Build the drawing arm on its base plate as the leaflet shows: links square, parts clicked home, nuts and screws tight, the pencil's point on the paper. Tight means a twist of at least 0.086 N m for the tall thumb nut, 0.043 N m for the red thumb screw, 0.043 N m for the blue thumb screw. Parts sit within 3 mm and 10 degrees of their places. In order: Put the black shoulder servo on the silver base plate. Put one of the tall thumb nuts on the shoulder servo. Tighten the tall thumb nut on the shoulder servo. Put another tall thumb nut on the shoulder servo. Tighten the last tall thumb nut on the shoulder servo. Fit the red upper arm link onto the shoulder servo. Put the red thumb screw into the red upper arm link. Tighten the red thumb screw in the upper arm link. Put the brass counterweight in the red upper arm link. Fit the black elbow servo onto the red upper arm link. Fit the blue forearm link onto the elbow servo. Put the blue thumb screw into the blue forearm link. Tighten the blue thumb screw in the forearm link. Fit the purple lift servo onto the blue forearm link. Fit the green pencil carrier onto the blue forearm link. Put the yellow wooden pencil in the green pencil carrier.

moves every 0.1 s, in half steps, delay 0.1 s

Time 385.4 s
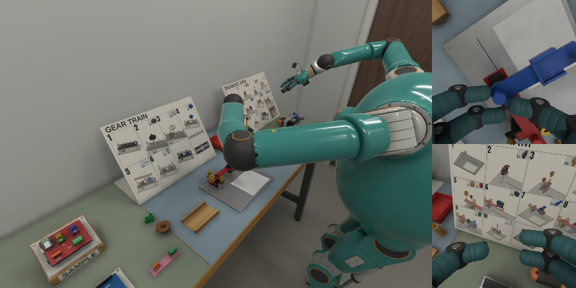C531 R587589536428564526533499594030t500476629i512523631m488523631e703539525 L515625433500600499526499404012t500514629i512478631m488492629e516569358

Li500505500
Li500506500
hold
hold
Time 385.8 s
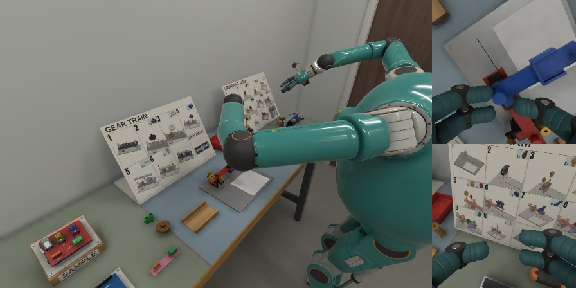C531 R587589536427564526533499594030t500476629i512523631m488523631e703539525 L515625433500600499526499404018t500518629i512482631m488484630e516569358

hold
R521496516498508493500t500496500i500503500m500503500 L500478500504486493500
R545492534493518486500 L497458500506470487500
R566488549490524481500m500503500 L490452502510456479500
R579490561488530477500 L486458504514444475500
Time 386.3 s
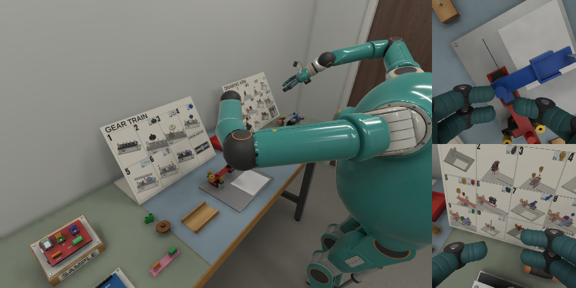C531 R591588540433568529539500592034t500474629i512525631m488525631e705537524 L514620433505600502537500407017t500518629i512483631m488484630e515567357

R585496566487532475500 L483458501517438475500
R588506569483534474500 L482458500520438477500
R591522569480536474500 L482458500523438480500
R588536569480536477500 L483460501526438483500
